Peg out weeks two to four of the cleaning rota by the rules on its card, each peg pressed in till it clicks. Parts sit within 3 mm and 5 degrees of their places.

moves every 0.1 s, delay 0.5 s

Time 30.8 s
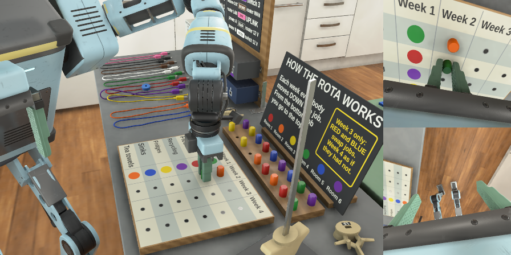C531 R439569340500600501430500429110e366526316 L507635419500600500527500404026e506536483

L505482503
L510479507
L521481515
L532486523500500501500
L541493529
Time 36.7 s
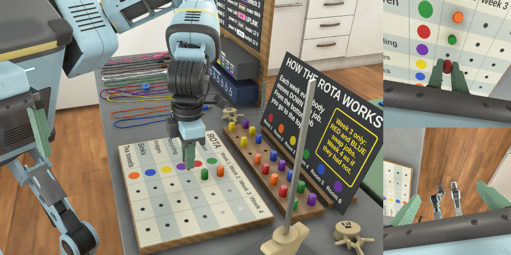C531 R439569340500600501430500429110e366526316 L497623416500600500526500404017e504530483

L500519499
L500515500
L500514500
L500514500
L500513500
L500514500
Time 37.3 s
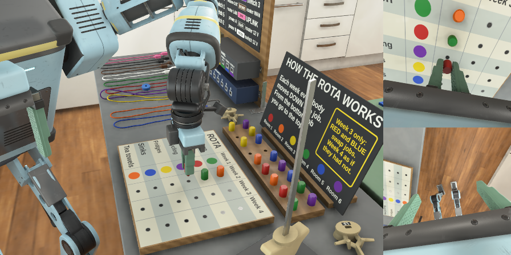C531 R439569340500600501430500429110e366526316 L497628416500600500526500404017e505531481

L500515501
hold
L500505501
L500500500
L500498500
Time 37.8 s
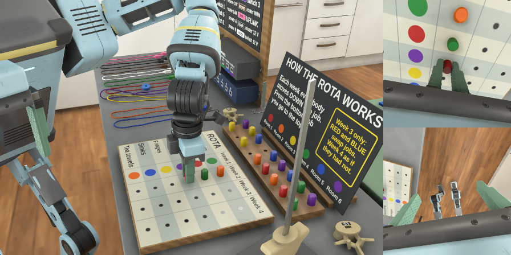C531 R438569340500600501430500429110e366526316 L497634416500600500526500404017e506534478

hold
hold
L500500500
hold
hold
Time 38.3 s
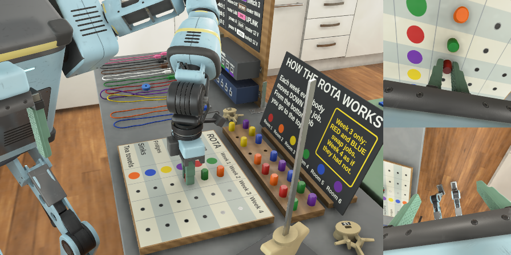C531 R439569340500600501430500429110e366526316 L497635416500600500526500404017e506534478

hold
L500500500500500500514
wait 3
L500498500
L500492500
L501485502
L503480506
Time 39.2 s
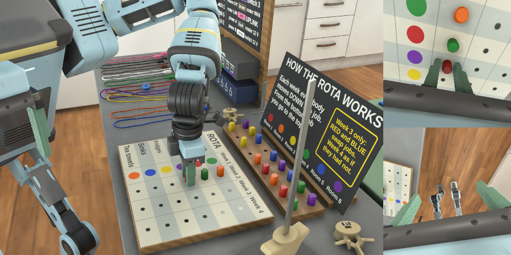C531 R439569340500600501430500429110e366526316 L497635416500600500526500404031e506534478

L508479513
L517482525
L524488536
L528494543
L531498547
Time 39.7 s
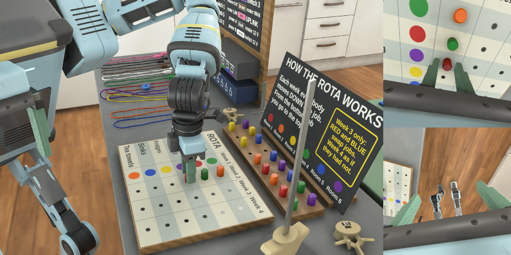C531 R439569340500600501430500429110e366526316 L497631416500600500526500404031e505533480

L532500549
L533501549
L533501549e483540544
L533501549e482548539
L533502549e482555532
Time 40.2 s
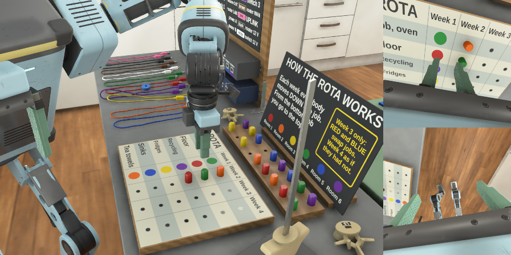C531 R439569340500600501430500429110e366526316 L508623431500600500526500404031e502534501

L532502546e483554521
L528503542e487543512
L523504535e490529507
L518505528e493518504
L513505519
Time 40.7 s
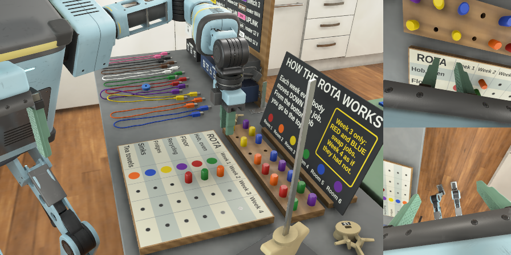C531 R439569340500600501430501429110e366526316 L526623457500600499526499404031e494554526

L507504511
L503503505
hold
hold
hold
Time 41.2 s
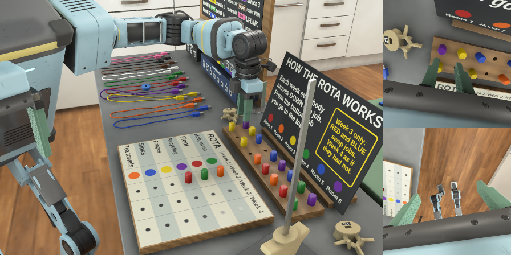C531 R439569340500600501430500429110e366526316 L540625477500600499526499403031e487575533

L501506501
L501512502
L500517502
L500518501
L500514500
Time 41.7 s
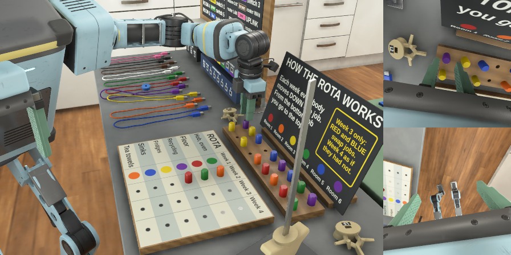C531 R439569340500600501430500429110e366526316 L542626480500600500526500404031e486577534

L500508500
hold
L500501500
hold
hold
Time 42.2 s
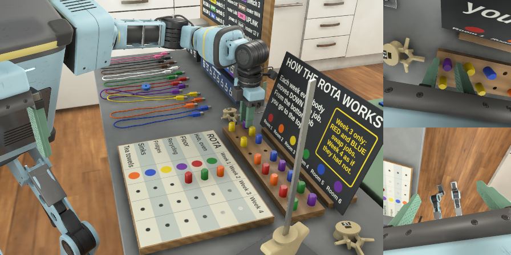C531 R439569340500600501430500429110e366526316 L542633480500600500526500404031e486578534

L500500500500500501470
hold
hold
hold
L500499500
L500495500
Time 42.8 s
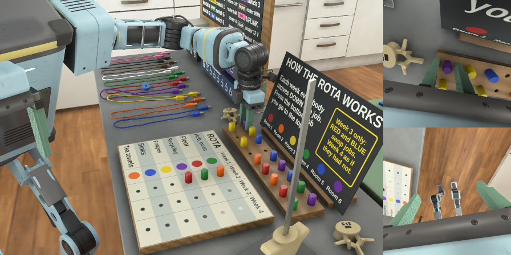C531 R439569340500600501430500429110e366526316 L542635480500600500526500404031e486578534

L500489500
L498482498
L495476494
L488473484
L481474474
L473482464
